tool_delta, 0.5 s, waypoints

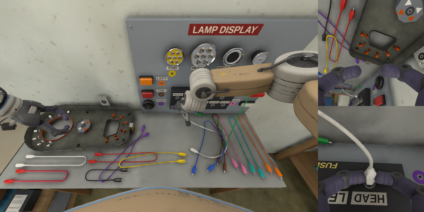R 119 501 395, 0 85 53, -100 0 0, 9, tips 0 -14 129, 0 12 130. L -340 394 238, 38 90 22, -50 0 87, 26, tips 0 22 130, 0 -21 131. Base. Head 0 50. Camera 1469, 0 77 64, 100 0 0

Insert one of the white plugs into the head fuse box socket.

R486500506500499501491t500518487i500475482 L500500500500500500499t500500500i500500500 B500500500
